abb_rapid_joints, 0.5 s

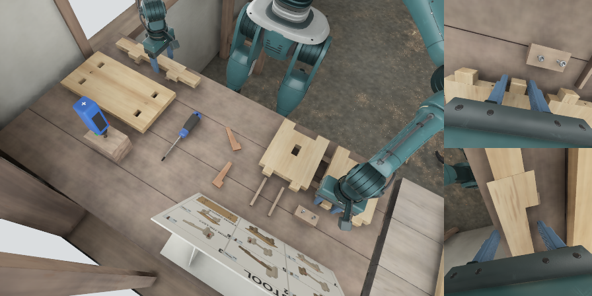R joints 50 73 -90 118 59 -63 -36, 306 -321 28, 0 0 -100, 100 -1 0, 75. L joints 59 53 -82 71 78 -68 19, 494 391 25, 0 0 -100, -1 -100 0, 41. Torso joints 478. Base. Camera 835 196 750, -42 -19 -89, -51 86 6
T_ROB_R: MoveAbsJ [50.0,73.1,-90.5,118.2,58.9,-62.6,-36.4], vmax, fine, tool0;
T_ROB_R: g_MoveTo 74.9;
T_ROB_L: MoveAbsJ [59.1,52.6,-82.5,70.5,77.8,-67.8,18.7], vmax, fine, tool0;
T_ROB_L: g_MoveTo 40.6;
Set_torso [478.3];
Set_base [0.0,0.0,0.0];

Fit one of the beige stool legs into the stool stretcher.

T_ROB_R: MoveAbsJ [49.2,72.5,-90.8,117.2,58.1,-61.7,-36.3], vmax, fine, tool0;
T_ROB_R: g_MoveTo 34.9;
T_ROB_L: MoveAbsJ [59.2,52.6,-82.5,70.6,77.7,-67.7,18.7], vmax, fine, tool0;
T_ROB_L: g_MoveTo 22.1;
Set_base [0.2,0.1,0.0];
